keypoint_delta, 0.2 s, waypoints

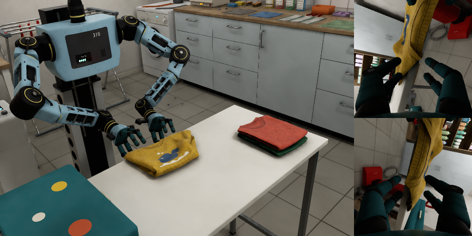R -196 683 1059, 72 29 -63, 36 -93 -2, 46, tips 19 -31 131, 19 31 131, -19 31 131, -19 -31 131. L -87 693 1153, 47 20 -86, -35 93 2, 46, tips 19 31 131, 19 -31 131, -19 -31 131, -19 31 131. Base. Camera 688, -3 47 88, 100 6 0

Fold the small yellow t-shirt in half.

R506483493499504500502496500t500500500i500500500m500500500r500499500 L506483493499504500502496499t500500500i500499500m500500500r500500500
